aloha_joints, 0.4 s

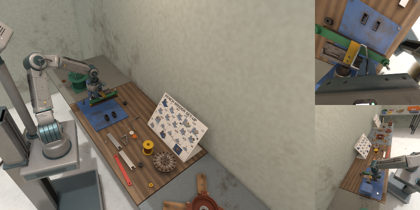R joints -100 40 -63 111 43 57 55, 340 371 1000, 1 0 -100, -62 -78 0, 4. Torso joints 558. Base. Camera 311 -853 2033, 30 67 -68, 94 -33 9
[-1.744, 0.699, -1.106, 1.930, 0.746, 0.996, 0.958, 0.04, 0.558, 0.000, 0.000, 0.000]

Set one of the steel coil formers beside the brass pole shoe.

[-1.745, 0.702, -1.104, 1.930, 0.749, 0.993, 0.960, 0.00, 0.558, 0.000, 0.000, 0.000]
